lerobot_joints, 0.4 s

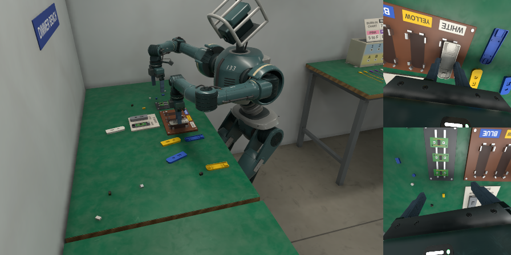R joints 129 85 -117 127 -80 98 -138, 326 -352 935, 1 -1 -100, 0 100 -1, 110. L joints 92 3 -95 101 -89 85 -97, 340 -71 854, 0 0 -100, 26 97 0, 33. Torso joints 302. Base. Camera 906 1101 1560, -41 -76 -50, -87 49 -2
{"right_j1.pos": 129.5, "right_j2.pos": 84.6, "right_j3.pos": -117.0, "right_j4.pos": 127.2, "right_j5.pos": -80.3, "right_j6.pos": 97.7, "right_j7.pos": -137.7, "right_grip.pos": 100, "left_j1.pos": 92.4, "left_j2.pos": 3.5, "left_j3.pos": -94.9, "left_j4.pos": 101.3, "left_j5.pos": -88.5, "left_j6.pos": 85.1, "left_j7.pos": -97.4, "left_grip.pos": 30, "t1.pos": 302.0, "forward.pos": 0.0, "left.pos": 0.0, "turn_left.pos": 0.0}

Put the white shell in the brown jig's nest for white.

{"right_j1.pos": 129.5, "right_j2.pos": 84.7, "right_j3.pos": -117.0, "right_j4.pos": 127.1, "right_j5.pos": -80.2, "right_j6.pos": 97.7, "right_j7.pos": -137.7, "right_grip.pos": 100, "left_j1.pos": 91.7, "left_j2.pos": 2.5, "left_j3.pos": -95.5, "left_j4.pos": 99.9, "left_j5.pos": -89.3, "left_j6.pos": 84.5, "left_j7.pos": -97.0, "left_grip.pos": 23, "t1.pos": 302.1, "forward.pos": -0.2, "left.pos": 0.1, "turn_left.pos": 0.0}
